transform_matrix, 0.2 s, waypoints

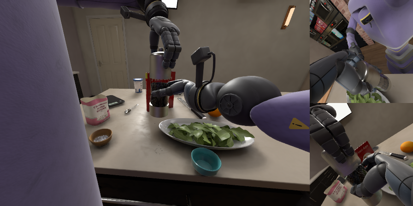R 387 325 1129, -47 84 -26, 88 48 -1, 46, tips 17 8 106, 26 70 106, 7 70 106. L 388 328 1209, 0 0 -100, 8 100 0, 52, tips 18 -6 106, 26 -73 107, 7 -73 107. Camera 195 79 1216, 52 76 -38, 82 -57 0
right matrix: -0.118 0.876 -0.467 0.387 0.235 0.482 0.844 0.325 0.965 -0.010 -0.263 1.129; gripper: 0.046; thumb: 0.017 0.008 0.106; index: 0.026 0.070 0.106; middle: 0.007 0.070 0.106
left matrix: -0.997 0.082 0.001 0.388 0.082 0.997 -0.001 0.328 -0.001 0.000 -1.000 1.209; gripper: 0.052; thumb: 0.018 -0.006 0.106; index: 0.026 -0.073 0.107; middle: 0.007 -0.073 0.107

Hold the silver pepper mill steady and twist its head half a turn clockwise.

right matrix: -0.120 0.874 -0.470 0.387 0.234 0.485 0.843 0.324 0.965 -0.009 -0.263 1.129; gripper: 0.032; thumb: 0.018 0.031 0.103; index: 0.026 0.053 0.102; middle: 0.007 0.060 0.104
left matrix: -0.911 0.412 0.001 0.387 0.412 0.911 -0.002 0.327 -0.002 -0.001 -1.000 1.209; gripper: 0.037; thumb: 0.017 -0.029 0.103; index: 0.026 -0.057 0.104; middle: 0.007 -0.064 0.106
